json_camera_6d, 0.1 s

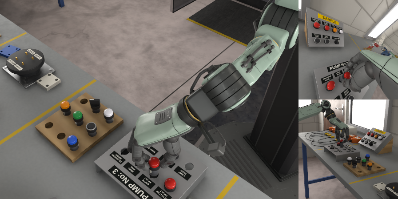R 12 144 730, 0 70 72, -99 -8 7, 22, tips 19 35 149, 31 75 150, 8 76 150, -14 50 72. Camera 723, 0 -70 -72
{"arm": {"position": [0.012, 0.144, 0.730], "rotation": [-0.107, 0.711, -0.695, -0.994, -0.079, 0.073], "gripper": 0.022, "thumb": [0.019, 0.035, 0.149], "index": [0.031, 0.075, 0.150], "middle": [0.008, 0.076, 0.150], "ring": [-0.014, 0.050, 0.072]}}

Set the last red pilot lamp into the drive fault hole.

{"arm": {"position": [0.012, 0.147, 0.733], "rotation": [-0.094, 0.718, -0.690, -0.996, -0.071, 0.063], "gripper": 0.007, "thumb": [0.020, 0.040, 0.148], "index": [0.031, 0.073, 0.150], "middle": [0.008, 0.073, 0.149], "ring": [-0.014, 0.050, 0.072]}}
